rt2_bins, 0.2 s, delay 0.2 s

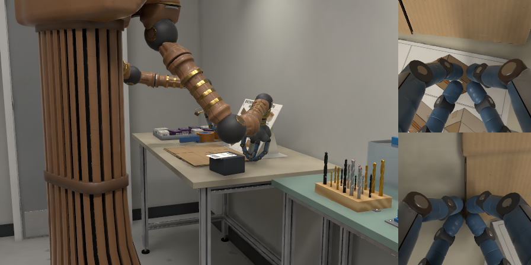R 591 -331 31, 15 29 -95, 94 26 23, 14, tips 0 -17 179, 16 0 178, 0 17 179, -16 0 179. L 815 17 93, 10 -39 -91, -27 87 -41, 14, tips 0 17 179, 17 0 179, 0 -17 179, -17 0 179. Base. Camera -1072 -1420 467, 75 64 -16, 65 -76 0

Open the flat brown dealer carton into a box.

0 136 137 128 129 128 131 237 128 128 128 128 128 128 128 128 128 128 128 128 130 132 120 129 127 131 236 128 128 128 128 128 128 128 128 128 128 128 128 128 128 128
